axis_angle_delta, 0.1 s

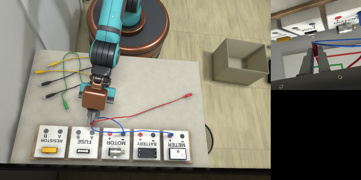R 869 181 113, 86 19 -47, -24 97 -5, 11. Camera 983 293 789, -38 -3 -92, -37 92 12

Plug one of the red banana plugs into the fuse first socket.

position: 1.6 0.2 -2.0; rotation: 0.74 0.42 -0.52 3.0; gripper: 0.0
